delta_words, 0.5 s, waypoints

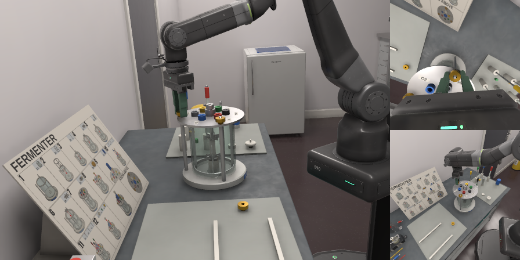R -65 295 1039, 0 100 0, -46 0 89, 26. Base. Camera 512, -3 32 95, 100 8 0

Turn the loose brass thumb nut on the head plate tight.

R right 0 cw 65 close 10 B500500500
